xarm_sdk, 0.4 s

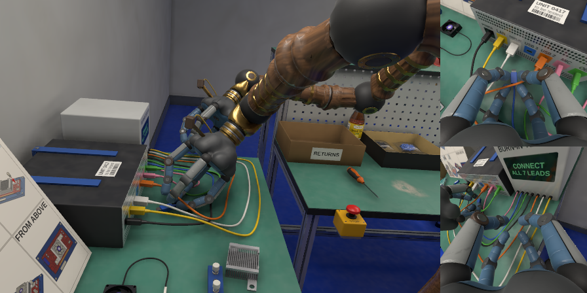R 672 -433 60, 63 54 -56, -18 -59 -78, 36, tips 0 -28 179, 28 0 179, 0 27 179, -27 0 179. L 726 -186 32, 66 29 -70, 73 -45 51, 26, tips 0 24 179, 23 0 178, 0 -23 178, -23 0 178. Camera 745 492 454, -15 -91 -39, -99 13 8
right.set_servo_cartesian([671.9, -432.8, 59.6, -125.5, -15.7, -38.1])
right.set_gripper_position(156)
right.move_thumb(0.0, -27.9, 179.1)
right.move_index(27.5, 0.0, 179.0)
right.move_middle(0.0, 27.5, 179.0)
right.move_ring(-27.5, 0.0, 178.9)
left.set_servo_cartesian([726.0, -185.8, 31.7, 143.9, -30.7, 78.6])
left.set_gripper_position(115)
left.move_thumb(0.0, 23.5, 178.6)
left.move_index(22.9, -0.1, 178.0)
left.move_middle(-0.2, -22.5, 178.3)
left.move_ring(-23.3, -0.1, 178.1)

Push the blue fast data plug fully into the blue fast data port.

right.set_servo_cartesian([671.9, -432.9, 59.5, -125.5, -15.7, -38.1])
right.move_thumb(0.0, -27.8, 179.1)
right.move_index(27.9, 0.0, 179.1)
right.move_middle(0.0, 27.9, 179.1)
right.move_ring(-27.8, 0.0, 179.1)
left.set_servo_cartesian([724.8, -186.8, 29.0, 143.9, -30.7, 78.5])
left.set_gripper_position(88)
left.move_thumb(0.0, 20.2, 179.2)
left.move_index(20.6, -0.1, 179.1)
left.move_middle(-0.2, -19.2, 179.4)
left.move_ring(-21.0, -0.1, 179.1)
